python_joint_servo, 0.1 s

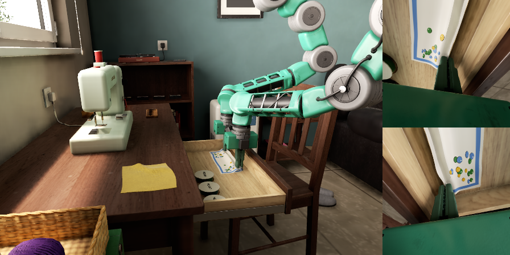R joints 10 -57 20 110 156 84 56, 151 -261 4, 3 0 -100, 100 0 3, 2. L joints -66 -33 48 66 150 95 128, 151 -85 5, 3 0 -100, -100 0 -3, 2. Torso joints 304. Base. Camera 451 789 436, -13 -95 -28, -99 14 -2
right.servo_j([0.173, -0.999, 0.349, 1.924, 2.721, 1.474, 0.974])
right.gripper.move(0.002)
left.servo_j([-1.150, -0.581, 0.832, 1.149, 2.613, 1.663, 2.228])
left.gripper.move(0.002)
torso.move(0.304)
base.move(0.000, 0.000, 0.000)

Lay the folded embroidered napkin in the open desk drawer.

right.servo_j([0.175, -1.003, 0.328, 1.956, 2.718, 1.483, 0.969])
right.gripper.move(0.016)
left.servo_j([-1.158, -0.606, 0.866, 1.143, 2.611, 1.669, 2.234])
left.gripper.move(0.016)
torso.move(0.301)
